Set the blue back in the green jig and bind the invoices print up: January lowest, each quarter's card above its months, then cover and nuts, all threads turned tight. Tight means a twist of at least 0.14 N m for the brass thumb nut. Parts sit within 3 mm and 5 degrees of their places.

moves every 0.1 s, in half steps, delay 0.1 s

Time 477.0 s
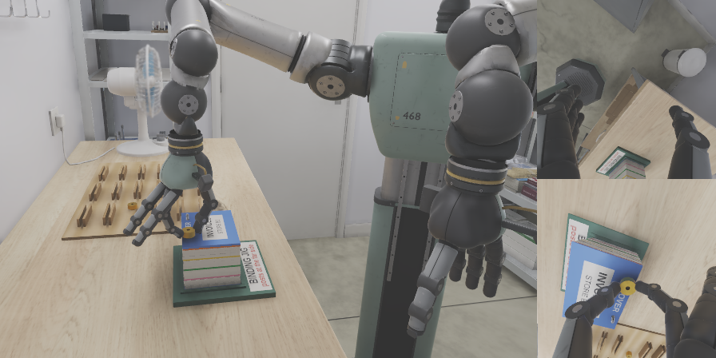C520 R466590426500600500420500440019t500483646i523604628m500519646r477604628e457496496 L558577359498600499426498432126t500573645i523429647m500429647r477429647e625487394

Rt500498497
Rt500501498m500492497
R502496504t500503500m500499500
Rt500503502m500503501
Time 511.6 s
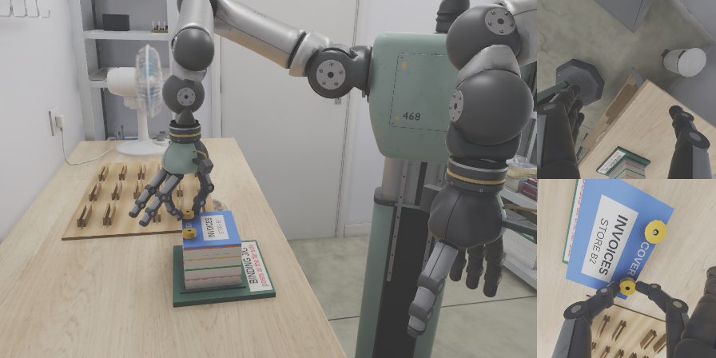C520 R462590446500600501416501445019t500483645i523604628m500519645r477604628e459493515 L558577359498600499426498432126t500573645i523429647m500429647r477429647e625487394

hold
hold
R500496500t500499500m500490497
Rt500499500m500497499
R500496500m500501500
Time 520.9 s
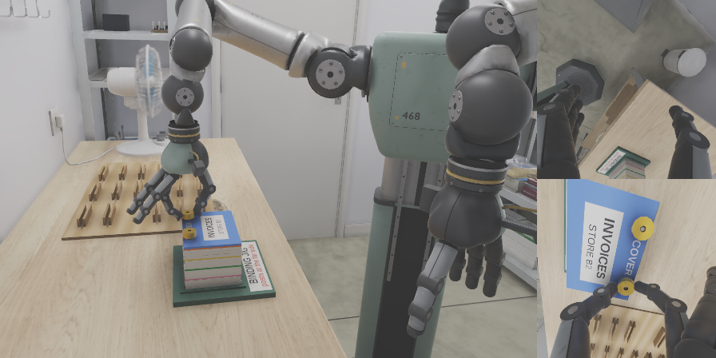C520 R462590446500600500416500446022t500479645i523604628m500518646r477604628e459493515 L558577360498600499426498432126t500573645i523429647m500429647r477429647e625487394

R502498502498432500500t500494500m500506500e507482493
R502498502498404500500t500495500i500499501r500499501
R502498504500390502500m500505501
R502498504500390502500
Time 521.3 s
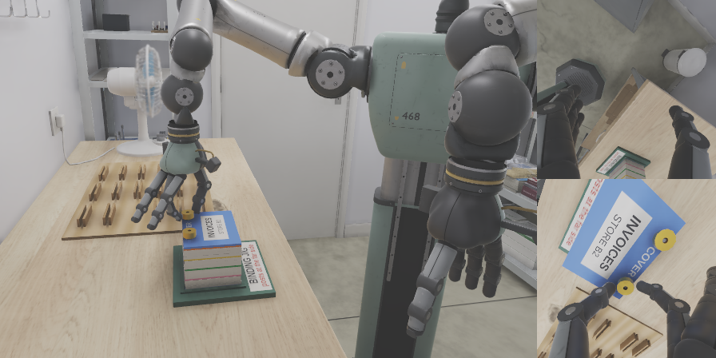C520 R462590445500600500458500409032t500474645i523603628m500523646r477604628e460489514 L558577360498600499426498432126t500573645i523429647m500429647r477429647e625487394

R502498502500388500500
R502496502500388500500
R502498502500388500500e511474487
R502498502500388500500
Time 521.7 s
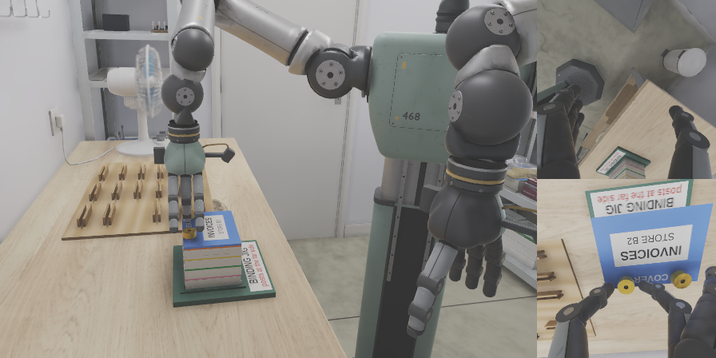C520 R462590445500600500540500408035t500473645i523603629m500525647r477603629e463485512 L558577360498600499426498432126t500573645i523429647m500429647r477429647e625487394

R502498502500390500500
R504498502500388500500
R502498502500390500500
R502496502498388500500
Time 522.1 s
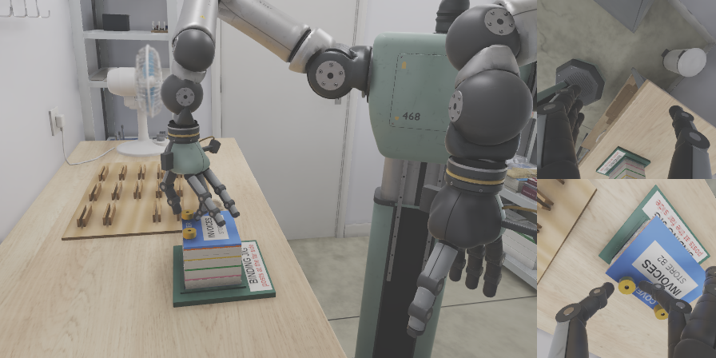C520 R462590445500600500595500469035t500473645i523603629m500525647r477603629e465480510 L558577360498600499426498432126t500573645i523429647m500429647r477429647e625487394

R502496502498390500500e514474484
R502498502500388502500
R502498502500386502500
R504498502500388500500
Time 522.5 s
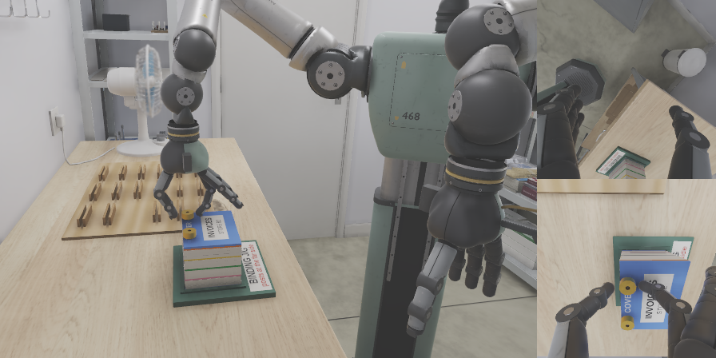C520 R461590446500600500587500550035t500473645i523603629m500525647r477603629e468475507 L558577360498600499426498432126t500573645i523429647m500429647r477429647e625487394

R502498502500390500500
R502498502500390500500
R502496502498388500500e516478480
R502496502498388500500
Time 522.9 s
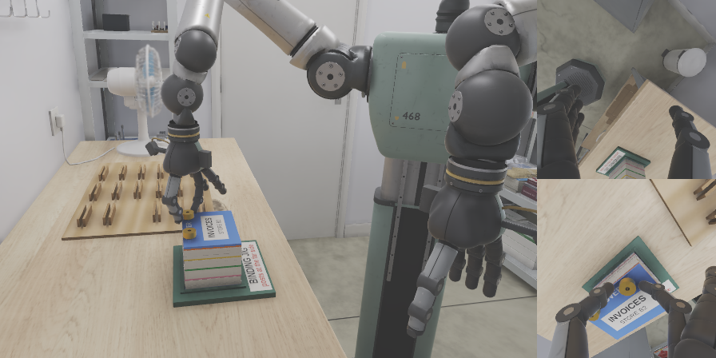C520 R461590445500600500521500598035t500473645i523603629m500525647r477603629e471470504 L558577360498600499426498432126t500573645i523429647m500429647r477429647e625487394

R504498504500388500500e500500496
R504498502500390500500
R502498502500390500500e492510501
R502498502500388500500
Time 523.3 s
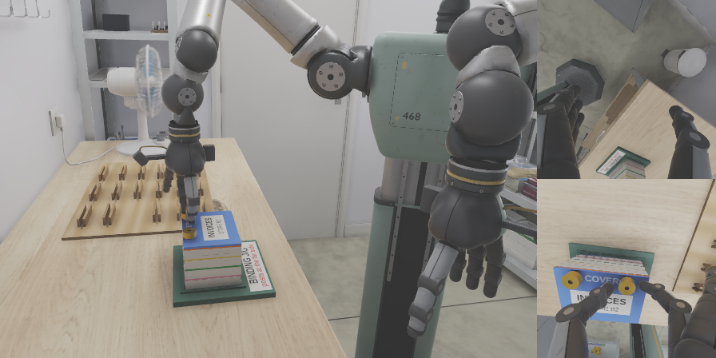C520 R461590446500600500442500581035t500473645i523603629m500525647r477603629e472470504 L558577360498600499426498432126t500573645i523429647m500429647r477429647e625487394

R502498502498388500500
R502496502498390502500
R504496502500398500500
R504498502500410500500
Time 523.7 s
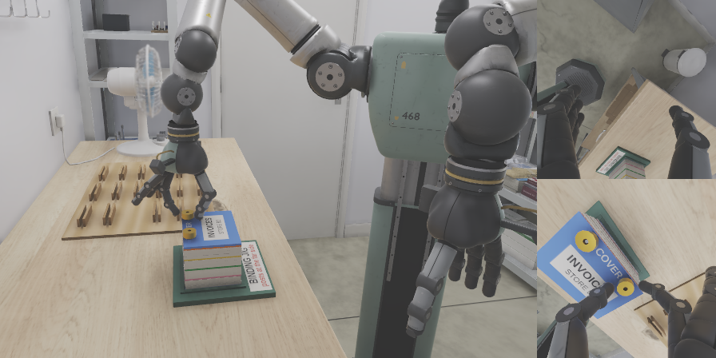C520 R461590446500600500401500512035t500473645i523603629m500525647r477603629e474467502 L558577360498600499426498432126t500573645i523429647m500429647r477429647e625487394

R502498502500448500500
R502498502500484500500
hold
hold
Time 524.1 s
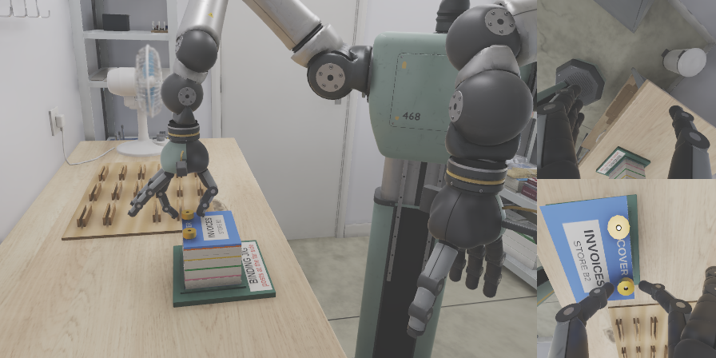C520 R462590445500600500402500479035t500473645i523603629m500525647r477603629e475466501 L558577359498600499426498432126t500573645i523429647m500429647r477429647e625487394

Rt500509500i500501499m500492500r500501499
R502498502m500489498
Rm500488497
Rt500505500m500488497
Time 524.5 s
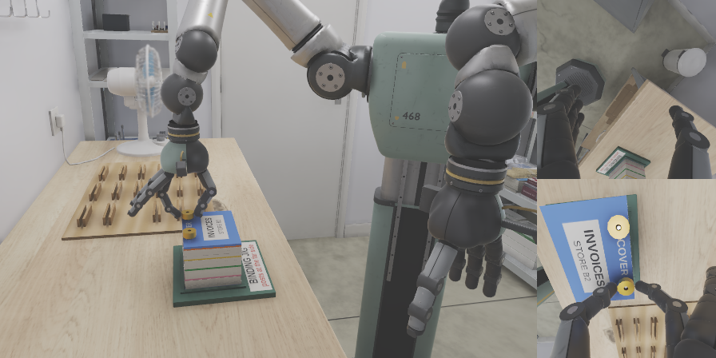C520 R462590445500600500402500480022t500479645i523603628m500518646r477604628e475466501 L558577360498600499426498432126t500573645i523429647m500429647r477429647e625487394

Rt500507499m500488496
Rt500510498m500488495
Rt500513496
Rt500516495
Rt500517494
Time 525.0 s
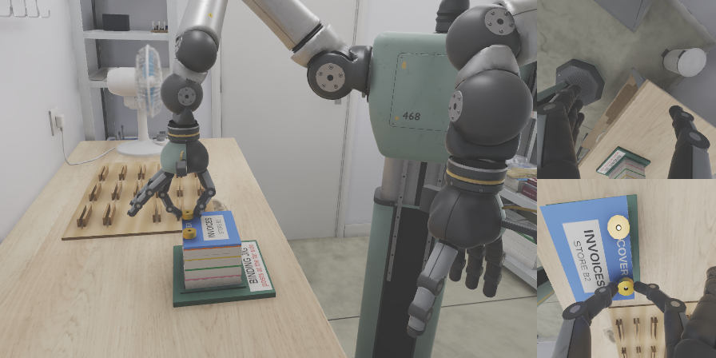C520 R462590445501600500402501480020t500480646i523604628m500517646r477604628e475466501 L558577359498600499426498432126t500573645i523429647m500429647r477429647e625487394

Rt500518492
hold
hold
R498498502500538502500
R498498502500578502500
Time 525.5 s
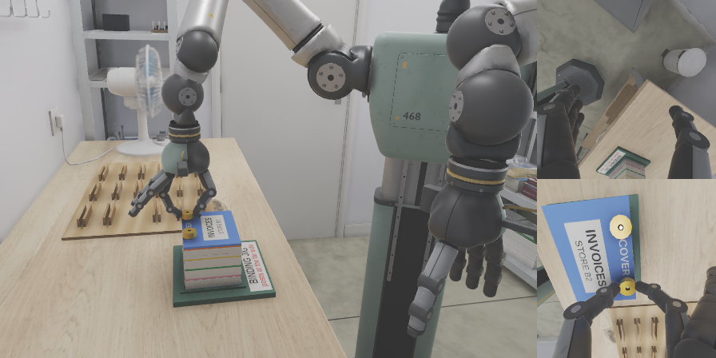C520 R462590446501600500401501483019t500483645i523604628m500519646r477604628e474466501 L558577360498600499426498432126t500573645i523429647m500429647r477429647e625487394

R498496502500602500500
R498496502500614500500
R498498504500616500500
R498498504500618502500
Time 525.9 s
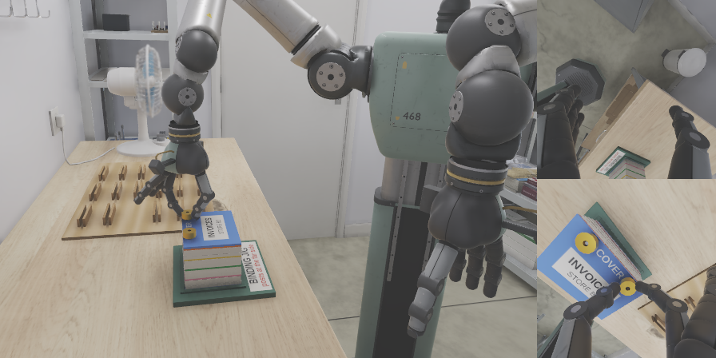C520 R462590445501600500417501556019t500483645i523604628m500519646r477604628e470471505 L558577359498600499426498432126t500573645i523429647m500429647r477429647e625487394

R500496504500618502500
R500496504500620500500
R501498506500618498500e486520505
R503498506502618500500
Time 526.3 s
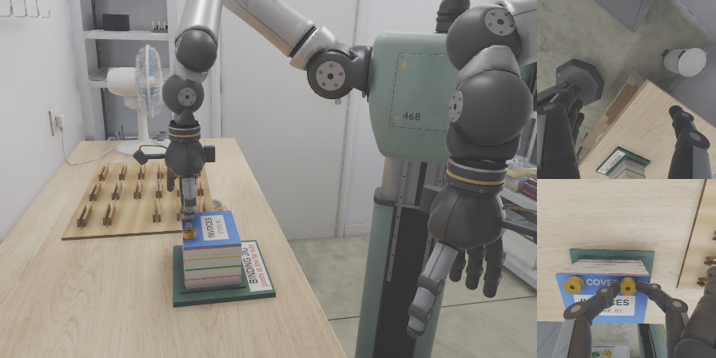C520 R462590445500600499491501600019t500483645i523604628m500520646r477604628e467476509 L558577359498600499426498432126t500573645i523429647m500429647r477429647e625487394

R505496506502616500500
R504496504500616500500
R504498504500618500500
R504496504500616500500
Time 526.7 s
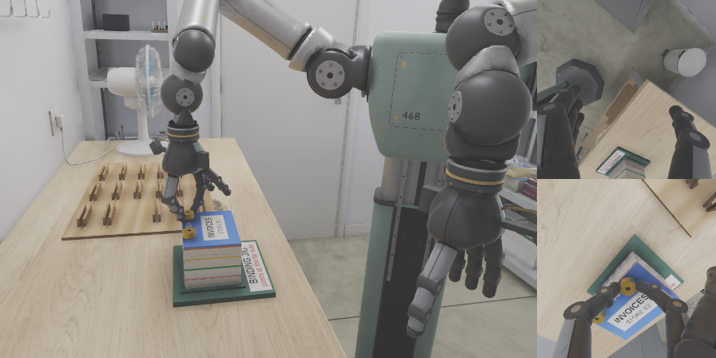C520 R461590446500600500570500572019t500483645i523604628m500520646r477604628e464481511 L558577359498600499426498432126t500573645i523429647m500429647r477429647e625487394

R506496501500618500500
R506498501500616500500
R506496499500618500500
R506496499500616500500e492518501
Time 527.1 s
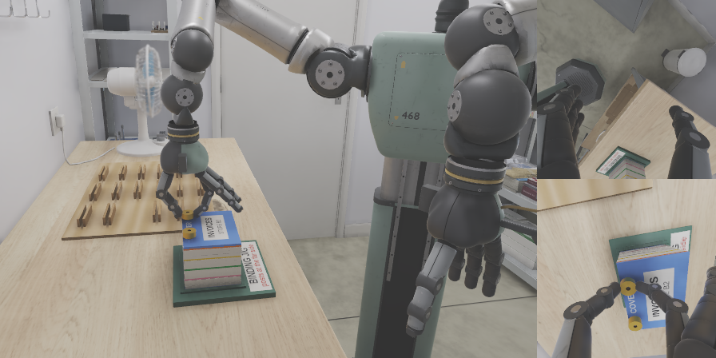C520 R461590446500600500600500492019t500483644i523604628m500520646r477604628e461487513 L558577360498600499426498432126t500573645i523429647m500429647r477429647e625487394

R506498499500616500500
R504496498500618500500
R504496498498616500500
R504498496498616500500e494512499
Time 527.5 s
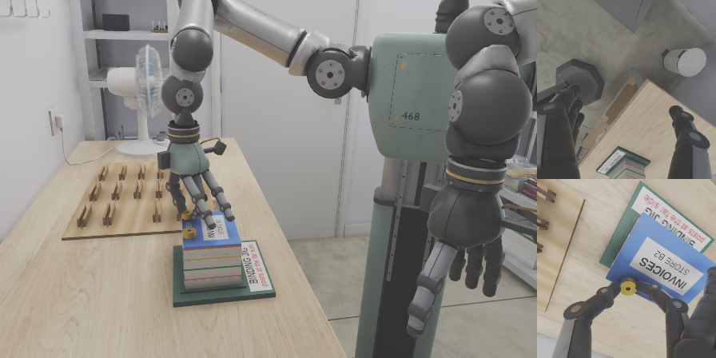C520 R462590446500600501558500418019t500483644i523604628m500520646r477604628e460491515 L558577360498600499426498432126t500573645i523429647m500429647r477429647e625487394

R502496496500616500500e503490490
R502496496500618500500
R502496496500616502500e494512501
R500496496498616502500e496508498
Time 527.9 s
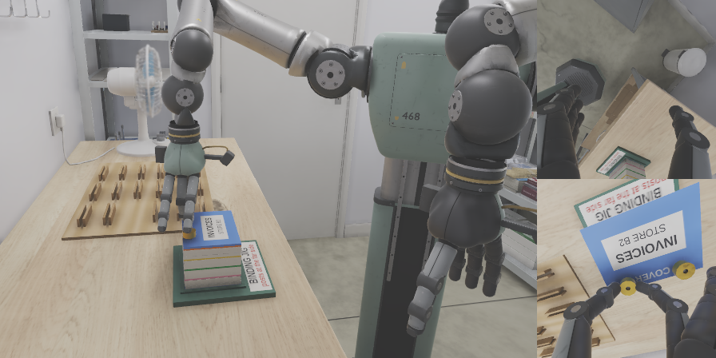C520 R462590446500600501475501403019t500483644i523604628m500520646r477604628e459492515 L558577360498600499426498432126t500573645i523429647m500429647r477429647e625487394

R498498498498608500500e503488494
R498496498500592500500
R500496498500556500500
hold
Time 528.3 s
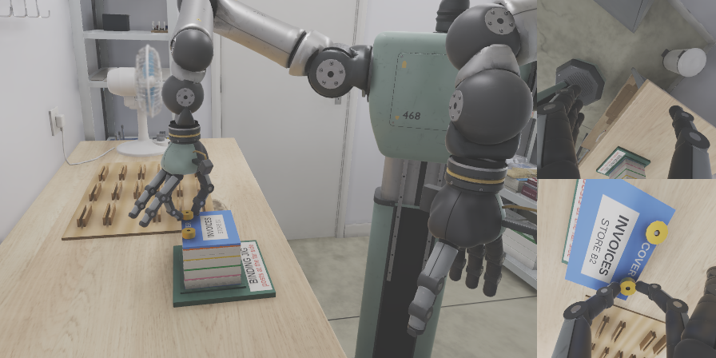C520 R462590446501600501417501444019t500483644i523604628m500520646r477604628e459492514 L558577360498600499426498432126t500573645i523429647m500429647r477429647e625487394

hold
hold
Rt500499500m500489496
Rt500499500m500496499
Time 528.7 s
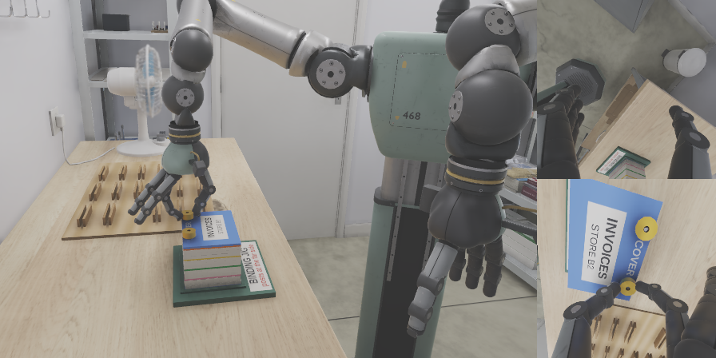C520 R462590446501600500415501447019t500483645i523604628m500520646r477604628e459492515 L558577360498600499426498432126t500573645i523429647m500429647r477429647e625487394

Rm500501500
R500498502500498502500
R502498502500484502500t500502499m500503500
R502498502500464500500t500501499
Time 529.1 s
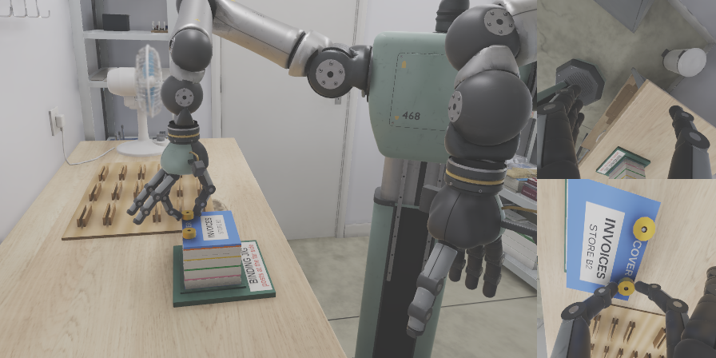C520 R462590446500600500416500445023t500479645i523604628m500520645r477604628e459491514 L558577360498600499426498432126t500573645i523429647m500429647r477429647e625487394

R500498502498434500500t500499499m500504500
R500498502498406500500t500494500m500505501e509478491
R502496502500392500500t500492500i500499501r500499501
R504496502500390502500t500492500
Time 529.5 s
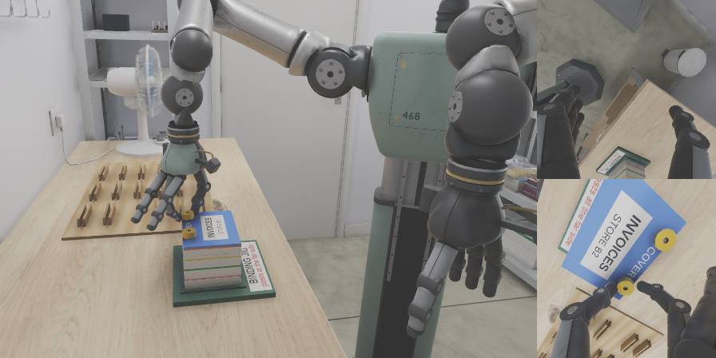C520 R461590446500600500457500410030t500477645i523604628m500524646r477604628e461487513 L558577360498600499426498432126t500573645i523429647m500429647r477429647e625487394

R504498502500388500500t500497500
R504498502500390500500
R502498504500392500500t500501500e511476487
R502498504500390500500
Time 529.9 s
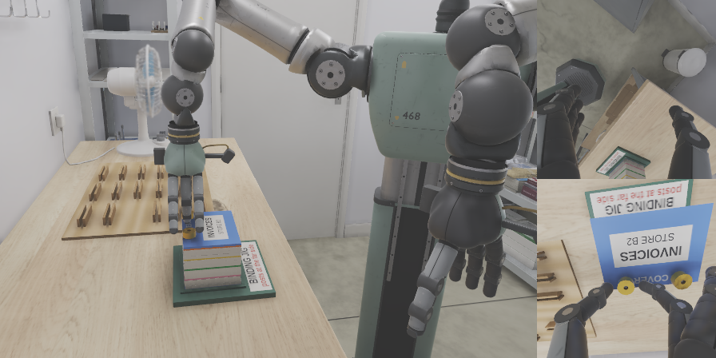C520 R462590445500600500538500407036t500472645i523603629m500525646r477603629e463483512 L558577359498600499426498432126t500573645i523429647m500429647r477429647e625487394

R502498502498388500500
R502498500498390500500
R502496502500390500500e514476480
R502496502500390502500
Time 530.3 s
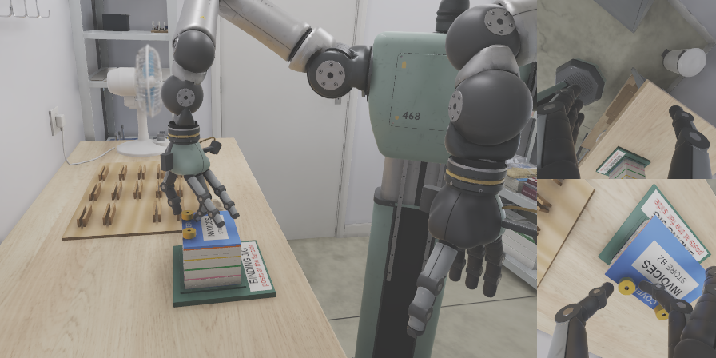C520 R462590446500600500594500466036t500472645i523603629m500526646r477603629e466478509 L558577360498600499426498432126t500573645i523429647m500429647r477429647e625487394

R504498502500390500500
R504498502500390500500
R502498502498388500500e514478480
R502498502498390500500
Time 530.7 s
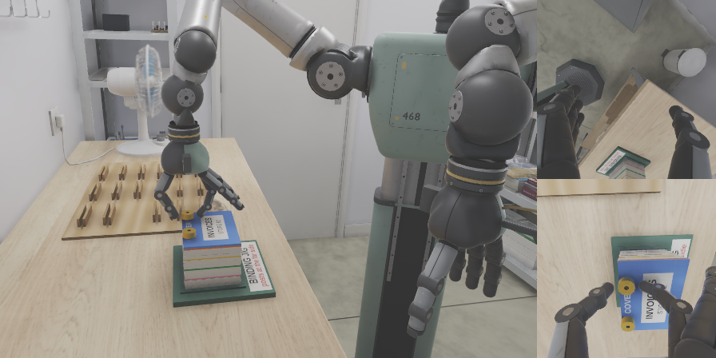C520 R462590446500600500589500546036t500472645i523603629m500526646r477603629e469473506 L558577359498600499426498432126t500573645i523429647m500429647r477429647e625487394

R502496502500390500500
R502498502500390502500
R502498502498390502500e501498494
R502498502498392500500
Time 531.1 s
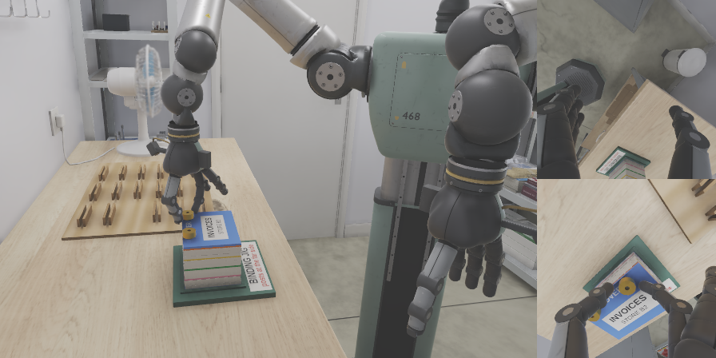C520 R462590446500600500525500597036t500472645i523603629m500526646r477603629e471470504 L558577359498600499426498432126t500573645i523429647m500429647r477429647e625487394

R502498502500392500500e501498492
R502498502500390500500e496506496
R504496502500398500500
R502496502500414500500
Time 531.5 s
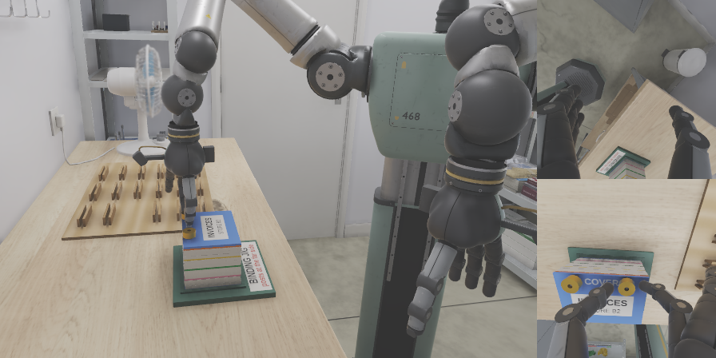C520 R462590445501600500447500585036t500472645i523603629m500526646r477603629e472469504 L558577360498600499426498432126t500573645i523429647m500429647r477429647e625487394

R502498502500448502500
R504498502
R504498504500498500500
hold
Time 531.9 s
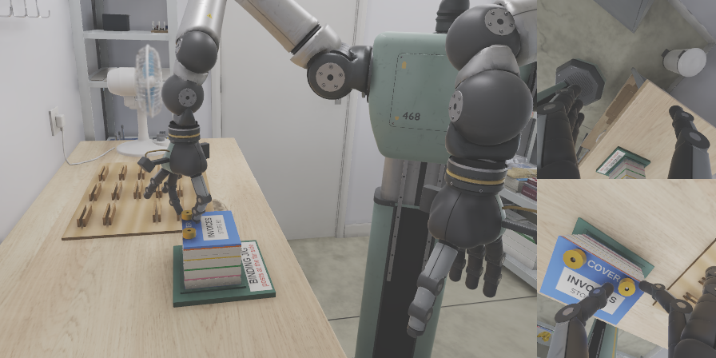C520 R462590446500600500423500564036t500472645i523603629m500526646r477603629e473468503 L558577359498600499426498432126t500573645i523429647m500429647r477429647e625487394

hold
R500498502t500502500m500499500
Rt500505500m500496500
hold
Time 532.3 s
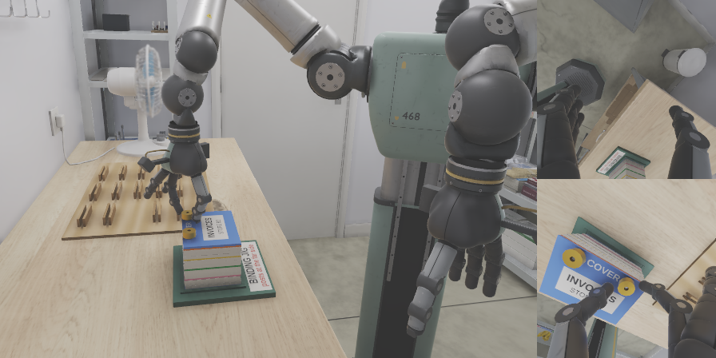C520 R461590446500600500423500564035t500473645i523603629m500525646r477603629e473468503 L558577360498600499426498432126t500573645i523429647m500429647r477429647e625487394

Rt500505500m500496500
Rt500505500m500496500
Rt500505500m500496500
Rt500505500m500496500
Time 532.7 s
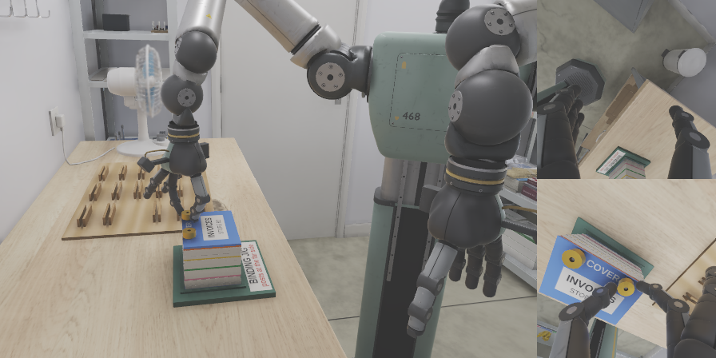C520 R461590446500600500423500564024t500479645i523603629m500520646r477603629e473468503 L558577360498600499426498432126t500573645i523429647m500429647r477429647e625487394

R502498502500506500500t500499500m500496500
R502498502500536500500t500499500m500496500
R502498502500572500500t500506498i500499501m500493498r500499501
R502498502500594500500t500516494i500496504m500482492r500495504
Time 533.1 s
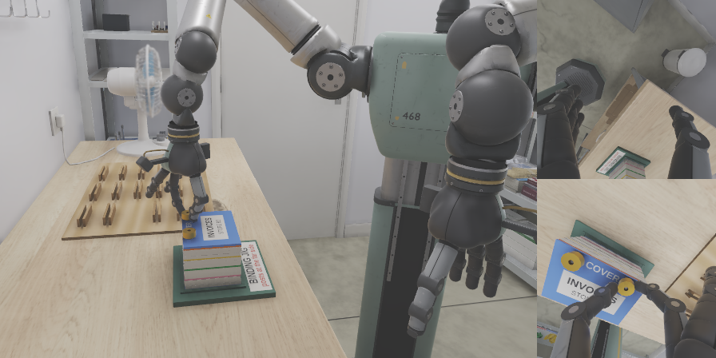C520 R461590446500600500437500578021t500479645i523603629m500518647r477603629e471470504 L558577359498600499426498432126t500573645i523429647m500429647r477429647e625487394

R502498502500604500500t500524490i500494505m500470485r500494505
R502498502500610500500t500524489i500494505m500468483r500494505
R502496502500612502500i500494505m500468483r500494505
R502496502500610502500i500494505r500494505
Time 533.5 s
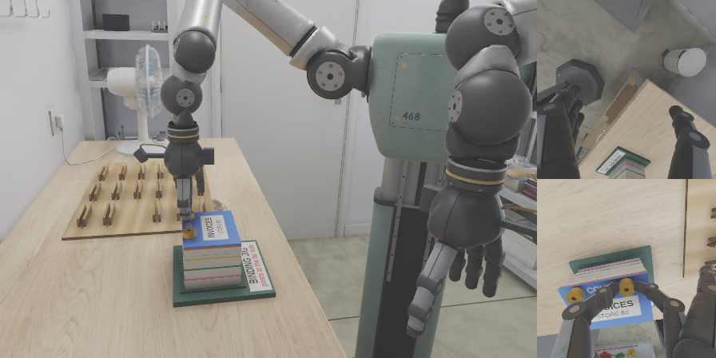C520 R461590446500600500511500599017t500482644i523597634m500516646r477597634e468475508 L558577359498600499426498432126t500573645i523429647m500429647r477429647e625487394

R502498500500610500500i500493505r500493505
R502496500500608500500i500494505r500493505
R502496500500610500500e488518503
R502496500500612500500t500522490i500496502r500495503
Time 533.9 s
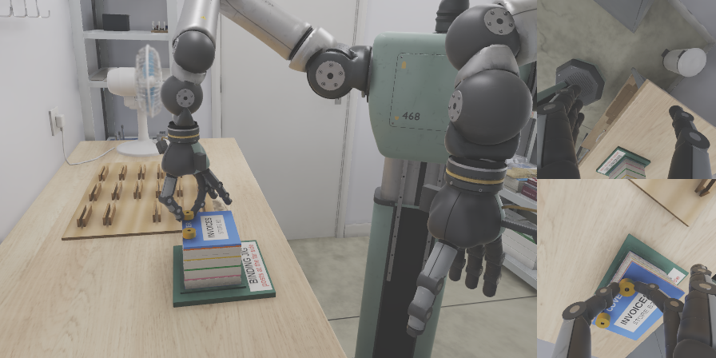C520 R461591446500600500581500559017t500482644i523591639m500517646r477590639e465480510 L558577360498600499426498432126t500573645i523429647m500429647r477429647e625487394

R502496500500608500500i500498501r500497502
R502496500500602500500
R500496498500588502500r500498501
R500496498500554502500m500467482r500499500
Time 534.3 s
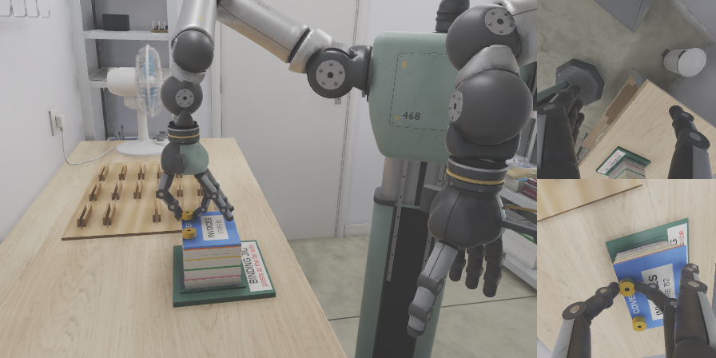C520 R462591446501600500599499486018t500482644i523584643m500517646r477586642e462485512 L558577360498600499426498432126t500573645i523429647m500429647r477429647e625487394

hold
Rr500498501
Rt500520491r500496502
Rt500516494i500504498m500474488r500497502
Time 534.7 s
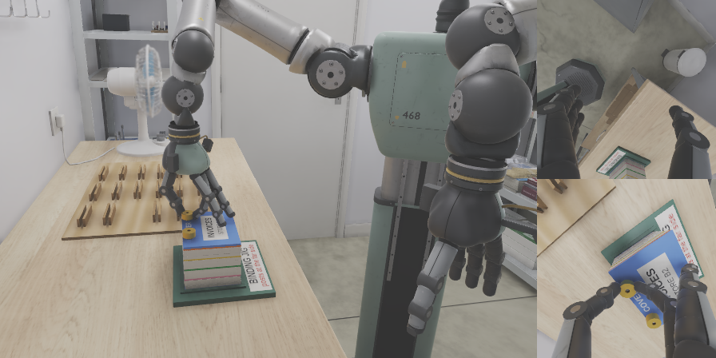C520 R462590447501600501596500470016t500483644i523584643m500517646r477584642e462485512 L558577360498600499426498432126t500573645i523429647m500429647r477429647e625487394

Rt500505498i500501499m500491497r500501500
R499494494t500499500i500499500m500500501r500503498
Ri500499501m500501500
R499494494t500499500i500497502r500501499
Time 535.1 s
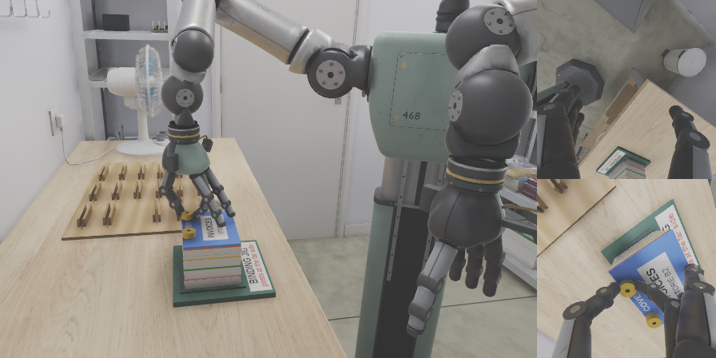C520 R462590446500600501595500470020t500482645i523584643m500519647r477584643e462485512 L558577360498600499426498432126t500573645i523429647m500429647r477429647e625487394

R502484498m500499499
R506466501t500497500i500503498m500501499r500504498
R516440498t500493500i500510494m500505499r500508495
R527418493t500489500m500509500r500512492e528454501
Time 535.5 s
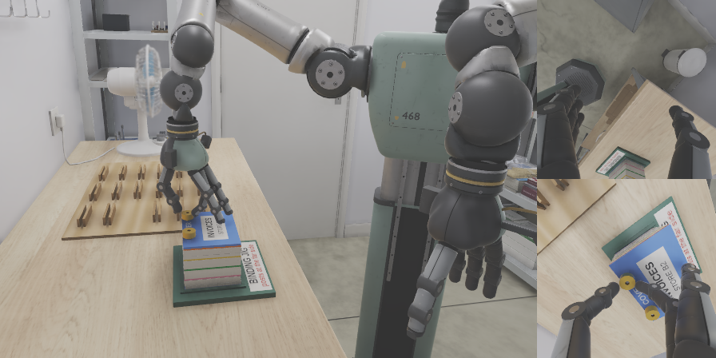C520 R462585445500600500596500470023t500480645i523584643m500520646r477587641e464482514 L558577359498600499426498432126t500573645i523429647m500429647r477429647e625487394

R546406481t500487500i500510493m500511500r500511492
R562404473500500500500t500488500i500509493m500511500r500509493
R569400469t500491500i500508494r500506495
R569402469i500508494r500504496
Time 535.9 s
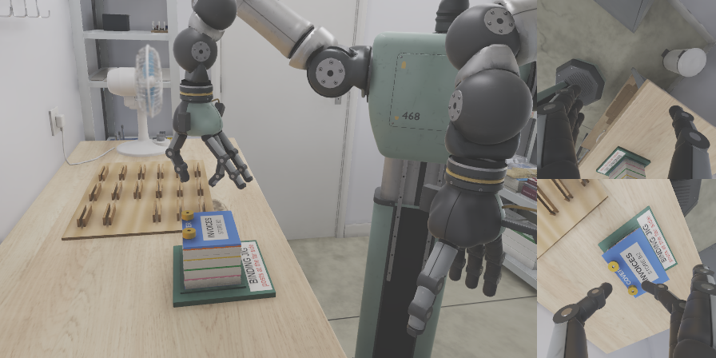C520 R472565441499600500596501470047t500467645i523596635m500532646r477599632e472470513 L558577359498600499426498432126t500573645i523429647m500429647r477429647e625487394

R562414475
R548432481
R529462489i500502498
R512484497r500501499
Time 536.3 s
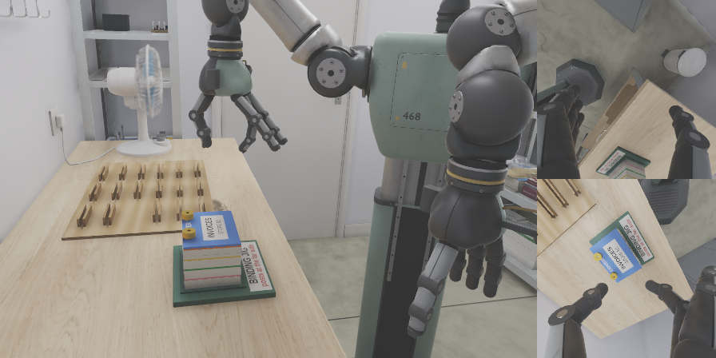C520 R484549436499600500595501470054t500464645i523601631m500535646r477602630e479462510 L558577360498600499426498432126t500573645i523429647m500429647r477429647e625487394

hold
hold
R504498502
hold
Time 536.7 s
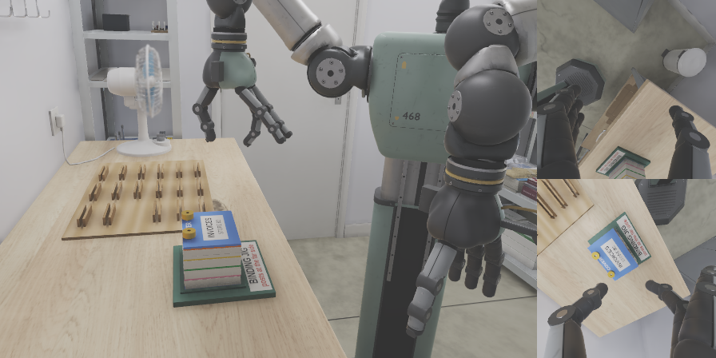C520 R484548435500600500595500470054t500464645i523601631m500535646r477602629e479462510 L558577360498600499426498432126t500573645i523429647m500429647r477429647e625487394

hold
hold
hold
hold
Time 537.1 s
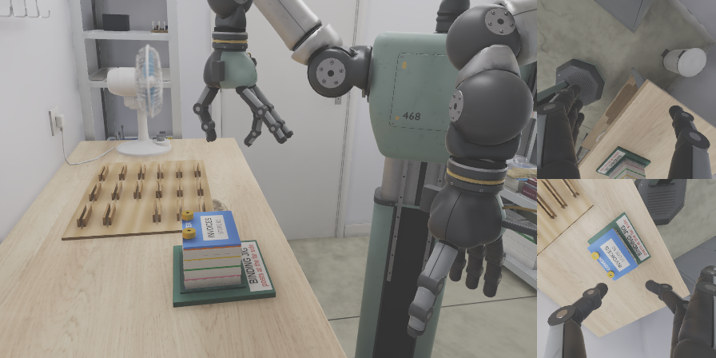C520 R484548435500600500595500470054t500464645i523601631m500535646r477602629e479462510 L558577360498600499426498432126t500573645i523429647m500429647r477429647e625487394

hold
hold
hold
hold
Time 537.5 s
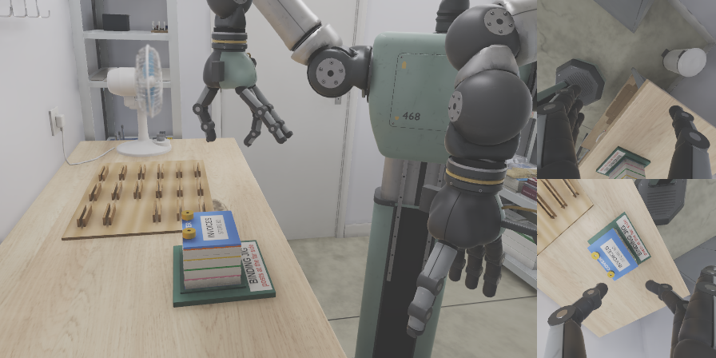C520 R484548435500600500595500470054t500464645i523601631m500535646r477602629e479462510 L558577360498600499426498432126t500573645i523429647m500429647r477429647e625487394

hold
hold
hold
hold
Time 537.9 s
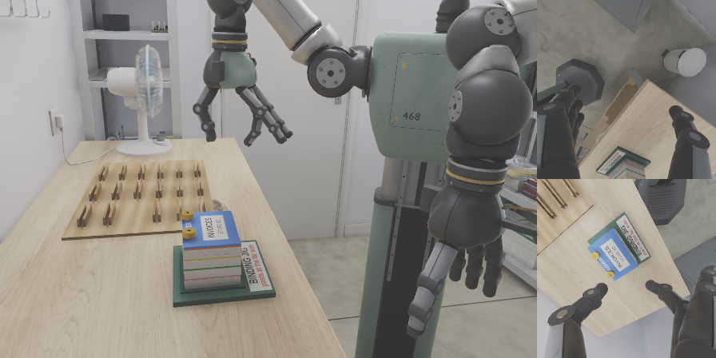C520 R484548435500600500595500470054t500464645i523601631m500535646r477602629e479462510 L558577360498600499426498432126t500573645i523429647m500429647r477429647e625487394

done
